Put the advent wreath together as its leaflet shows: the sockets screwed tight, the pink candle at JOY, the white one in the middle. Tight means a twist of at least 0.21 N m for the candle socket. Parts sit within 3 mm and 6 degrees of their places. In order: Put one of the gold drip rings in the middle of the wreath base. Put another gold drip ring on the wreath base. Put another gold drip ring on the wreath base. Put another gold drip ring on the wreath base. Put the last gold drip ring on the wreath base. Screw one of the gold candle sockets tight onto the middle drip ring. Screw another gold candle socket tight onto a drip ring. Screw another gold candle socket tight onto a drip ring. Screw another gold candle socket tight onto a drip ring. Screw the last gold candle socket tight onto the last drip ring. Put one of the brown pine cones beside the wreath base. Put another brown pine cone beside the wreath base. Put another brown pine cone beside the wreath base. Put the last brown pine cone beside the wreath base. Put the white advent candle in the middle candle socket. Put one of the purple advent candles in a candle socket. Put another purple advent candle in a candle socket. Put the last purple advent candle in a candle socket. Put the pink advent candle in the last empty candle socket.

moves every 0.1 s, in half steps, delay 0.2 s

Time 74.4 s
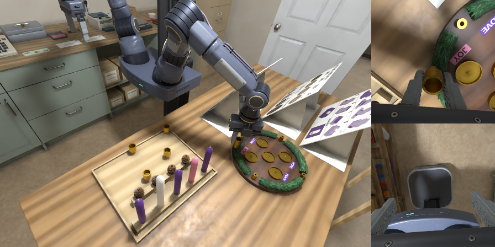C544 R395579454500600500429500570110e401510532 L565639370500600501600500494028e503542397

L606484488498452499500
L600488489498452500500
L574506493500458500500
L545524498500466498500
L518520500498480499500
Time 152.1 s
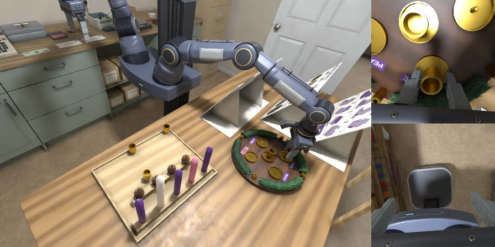C544 R395579454500600500429500570110e401510532 L619649367500600500521500598036e562569417

L499498502500390500500
L499498502500392500500
L499498502500392500500
L499498502500392500500
L499498502500390500500
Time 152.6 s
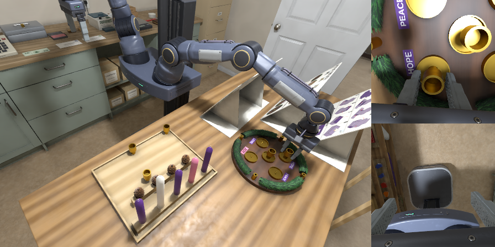C544 R395579454500600500429500570110e401510532 L619650367500600500431500572036e561569415

L499498502498390500500
L499498502498392500500
L500496502500394500500
L500498502500394502500
L498498500500392502500
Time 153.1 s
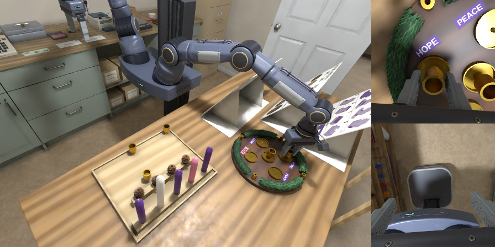C544 R395579454500600500429500570110e401510532 L618650367500600500402500481036e559568413

L499498502500390500500
L499498502500392500500
L499498504500392500500
L499500502500392500500
L499498502500394500500
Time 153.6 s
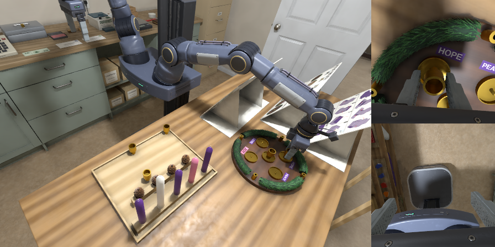C544 R395579454500600500429500570110e401510532 L619649367500600500462500407036e557569411

L500498502498392500500
L500498502498390500500
L499498502500392500500
L499498502500394500500
L499498502500392500500
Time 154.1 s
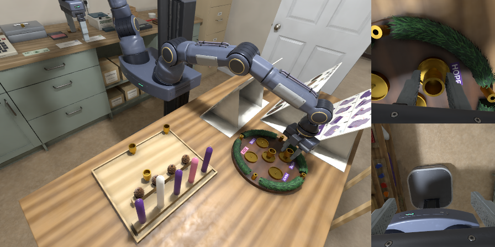C544 R395579454500600500429500570110e401510532 L619649367500600500549500413036e556570409

L500498502500394500500
L500498502500392500500
L499498502500414500500
L499498502500458500500
hold
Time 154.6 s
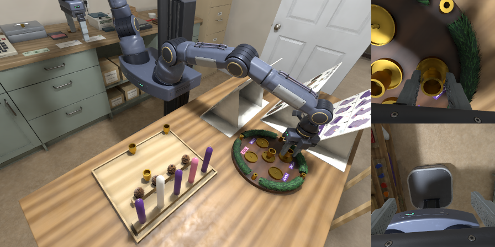C544 R395579454500600500429500570110e401510532 L619650367500600500600500501036e555571408

hold
L499498502500502500486
hold
hold
hold
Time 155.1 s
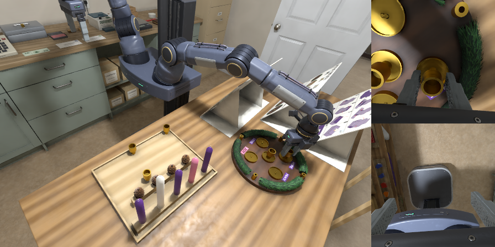C544 R395579454500600500429500570110e401510532 L619650367500600500599500511034e554571407

L500498502498508500500
L500498502498544500493
L500498502500584500504
L500498502500606500500
L500498502500608498500
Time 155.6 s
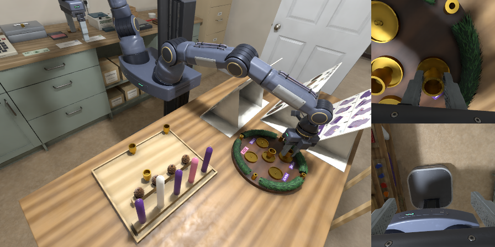C544 R395579454500600500429500570110e401510532 L618650367500600500599500489028e555571407

L500498502498610499500e509492514
L499498502498608500500
L499498504500608500500
L499498504500610500500
L499498504498608500500
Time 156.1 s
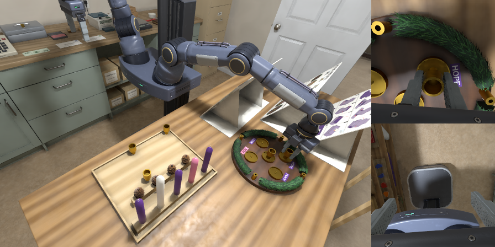C544 R395579454500600500429500570110e401510532 L619650367500600500544500410028e557570410

L499496504498610500500
L499496504498608500500
L499496504498608500500
L499496504500610500500
L499496504500610500500
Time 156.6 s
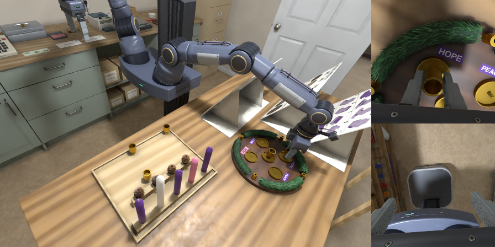C544 R395579454500600500429500570110e401510532 L619650366500600500449500414028e558569412

L499496506500608500500
L499496506500610500500
L499496506500606500500
L499496506500610500500
L501496506500610500500
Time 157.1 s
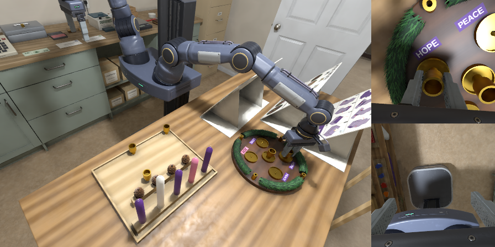C544 R395579454500600500429500570110e401510532 L618650366500600500400500498028e559569413

L501496506500610500500
L501496506500608500500
L501496506500606500500
L501496506500590500500
L501496506500564500500
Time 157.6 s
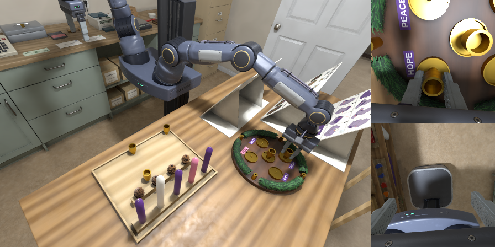C544 R395579454500600500429500570110e401510532 L618650366500600500444500583028e561569415

L501496504498538500500
hold
L499496504
hold
L499496504500500500511
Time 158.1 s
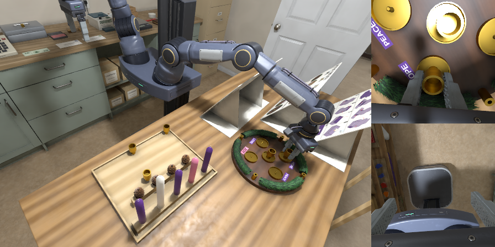C544 R395579454500600500429500570110e401510532 L619650367500600500481500598028e562569416

hold
hold
hold
hold
hold
hold
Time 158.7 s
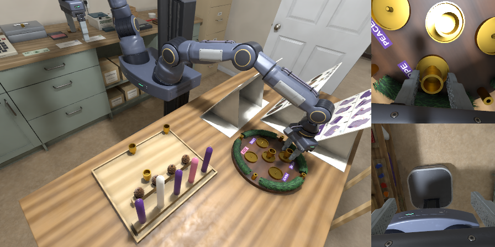C544 R395579454500600500429500570110e401510532 L619649367500600500481500598039e562569416

hold
L496498501
hold
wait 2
L500478502
L499456502500498498500
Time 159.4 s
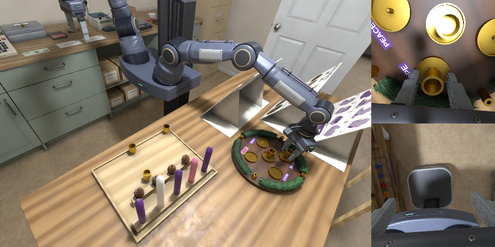C544 R395579454500600500429500570110e401510532 L618650367500600500481500598039e561569416

L486430501498480499500
L465416500498460500500
L434436497500450502500
L405466495500450502500
L390490495500452500500
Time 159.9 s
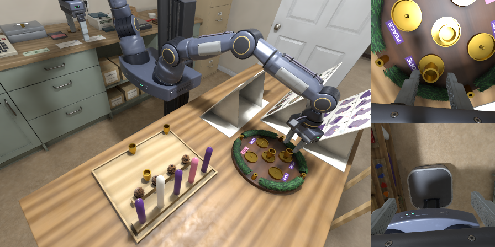C544 R395579454500600500429500570110e401510532 L614635366500600499462501593039e558559418

L390498495500456500500
L390502497500456502500
L389504499500456502500
L388504503500456502500
L389502509500456502500
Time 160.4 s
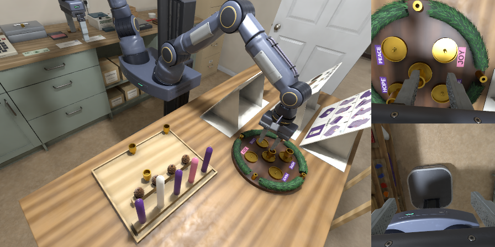C544 R395579454500600500429500570110e401510532 L585634364500600499427501569039e543539419

L393502515500458502500e460462515
L391502519500458500500e461464519
L395504524500458500500
L393504527500456502500
L392502531500456502500
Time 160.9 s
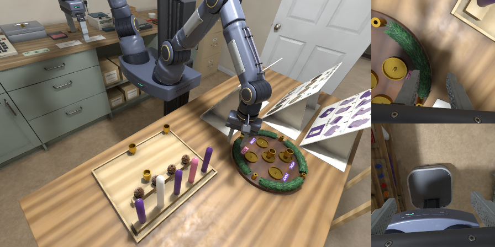C544 R395579454500600500429500570110e401510532 L556635367501600499406501535039e531527422

L397502534500458502500
L396502539500456502500
L399504544500456500500
L399504550500456500500
L404502553500456502500
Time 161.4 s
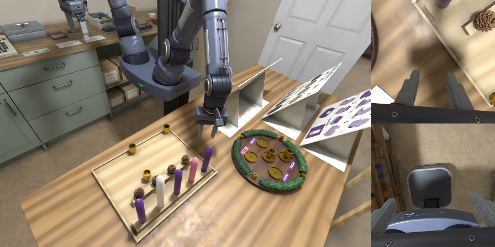C544 R395579454500600500429500570110e401510532 L528636375500600500400500496039e521520427

L404502557500456502500
L407504559500456502500
L405504559500456502500
L412506555500458502500
L436520542500462500500
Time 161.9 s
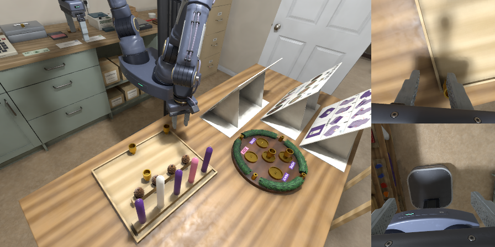C544 R395579454500600500429500570110e401510532 L502638389500600500409500458039e516516433

L465530525500470500500
L484524512500482502500
hold
hold
hold
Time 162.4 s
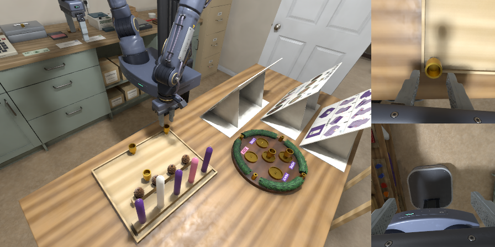C544 R395579454500600500429500570110e401510532 L490643397500600500423500436039e513516430

hold
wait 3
L503500503
hold
L502498501
hold
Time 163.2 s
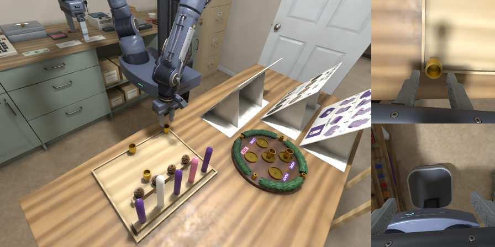C544 R395579454500600500429500570110e401510532 L490643397500600500423500436039e513517429

hold
L500522500
L500544498
L500550498
L500538500e492524459
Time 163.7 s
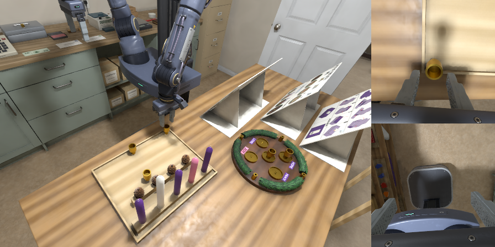C544 R395579454500600500429500570110e401510532 L491644396500600500423500436039e512517428

L501522504
hold
hold
hold
L500498502500500500461
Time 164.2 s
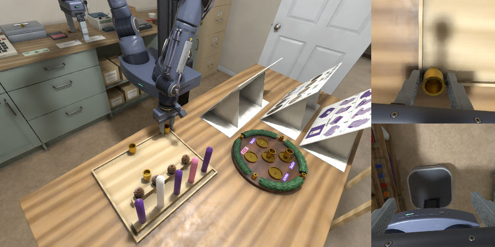C544 R395579454500600500429500570110e401510532 L491653396500600500423500436039e510522419

hold
hold
hold
hold
hold
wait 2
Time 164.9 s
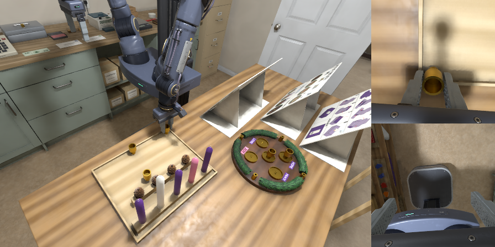C544 R395579454500600500429500570110e401510532 L491653396500600500423500436028e510522419

L499486502
L504474501500494500500
L527458494500466500500
L552448486500438500500
L577458478500424500500
L594476472500422500500
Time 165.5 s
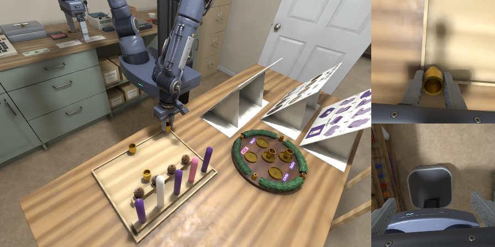C544 R395579454500600500429500570110e401510532 L493648395500600500430500429028e512519424

L602488470500424500500
L604488472500426500500
L604488472500426498500
L602486472500426498500
L600486473498428500500
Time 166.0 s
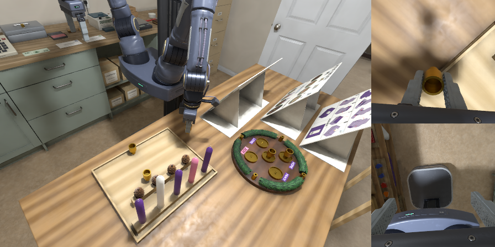C544 R395579454500600500429500570110e401510532 L514642389500600500486500401028e517517430

L602486470498426500500
L604488472500426500500
L605488476500424498500
L605488482500424498500
L603486491500426500500e525526476
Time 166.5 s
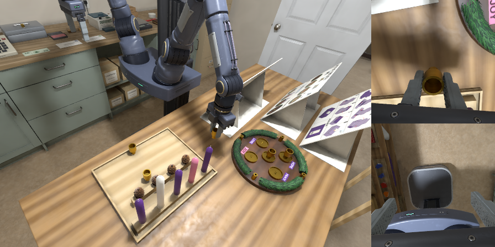C544 R395579454500600500429500570110e401510532 L544639380499600500558500418028e520521425

L607486502500424500500e530526479
L607488512500424498500
L605488519498424499500
L600488524498426500500
L601488530500426500500
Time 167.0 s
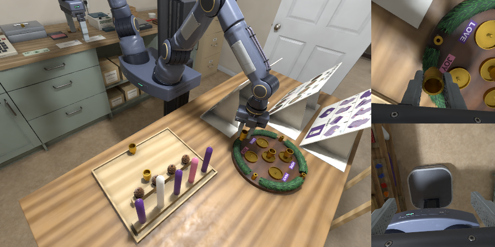C544 R395579454500600500429500570110e401510532 L572636378500600500597500476028e526528418

L595492527500430500500
L568508519500440498500
L538524512500452498500
L514520507500474500500
hold
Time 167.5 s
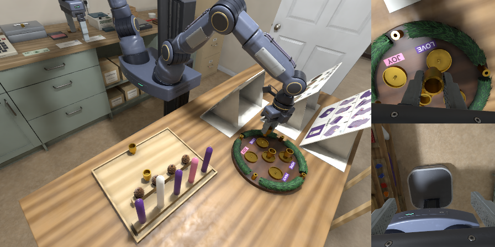C544 R395579454500600500429500570110e401510532 L597635384500600500592501540028e535537413

L499498502500500498500
hold
L499498502500500500500
hold
L500498502
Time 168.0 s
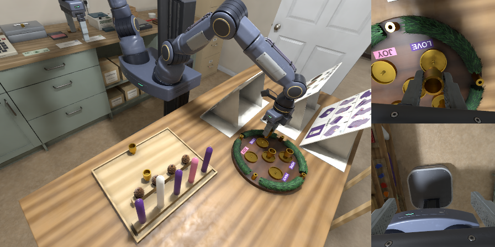C544 R395579454500600500429500570110e401510532 L598638384500600500586500550028e536539411

hold
L500500502
L499512504
L499526504
L499530502
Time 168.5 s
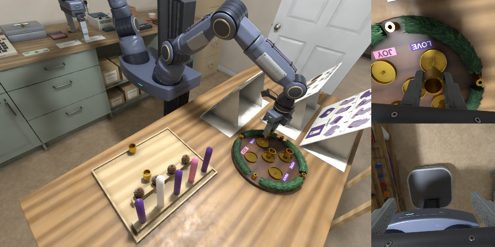C544 R395579454500600500429500570110e401510532 L599638384500600500586500550028e536540411

L499524502
L499516502
L499508502
L500504502
hold
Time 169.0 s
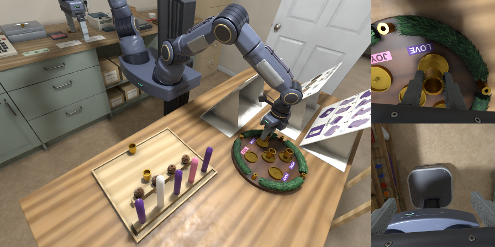C544 R395579454500600500429500570110e401510532 L598645385500600500586500550028e538543410

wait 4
L499498504
L499500504
L499504502
L499508502
hold
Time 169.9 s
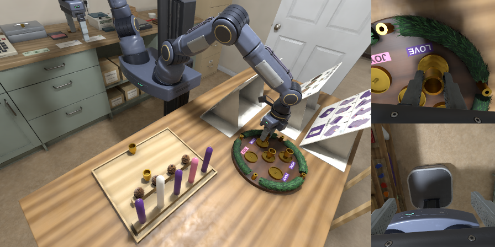C544 R395579454500600500429500570110e401510532 L599645385500600500586500550028e538543409

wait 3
L499498502
hold
hold
L499504502
L499510502
